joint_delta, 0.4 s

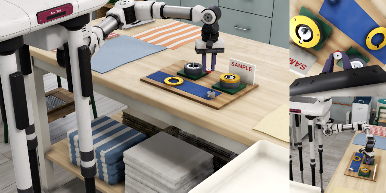R joints -13 101 87 92 79 93 57, 693 -299 66, 1 1 -100, -69 72 0, 24. Torso joints 626. Base. Camera -890 -1227 834, 70 56 -44, 62 -79 -1

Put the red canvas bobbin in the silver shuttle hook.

R398511458542481532552492 B500500500
